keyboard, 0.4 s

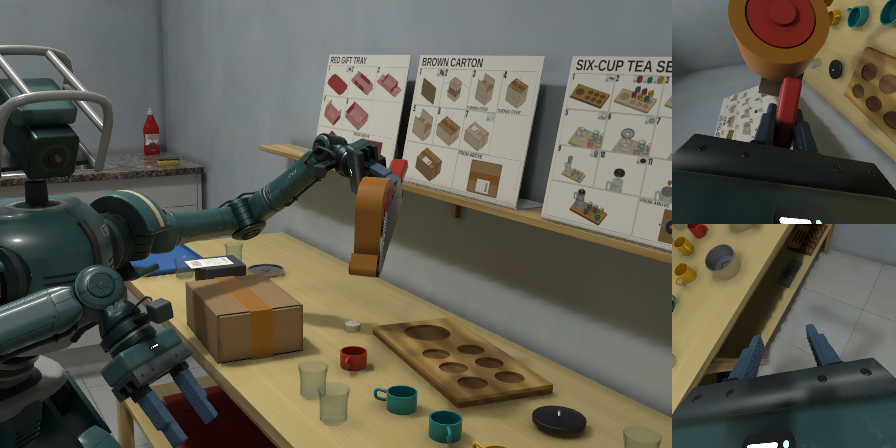R -179 459 909, 61 74 -26, -39 0 -92, 60. L 117 249 1483, 61 26 -75, 12 90 42, 22. Base. Camera 616, 0 21 98, 100 -1 0

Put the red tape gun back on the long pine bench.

L> d7 f18 w23 k3 q7 j10 x22
